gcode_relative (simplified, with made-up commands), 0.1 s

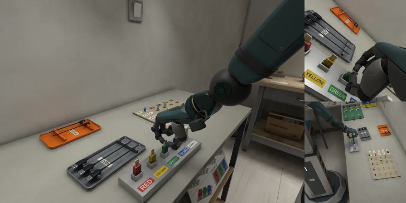R 32 -458 51, 0 -10 -100, -10 -99 10, 2, tips 18 33 107, 19 56 108, 7 45 64. Base. Camera 383 -248 328, -75 -56 -35, -61 79 5

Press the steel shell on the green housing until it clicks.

G91 G1 X0.0 Y0.0 Z0.0 A0.0 B0.0 C0.0 S3.5
M100 (thumb) 0.0 1.5 -0.4
M100 (index) -1.1 0.4 0.0
M100 (middle) 0.0 -1.0 4.0
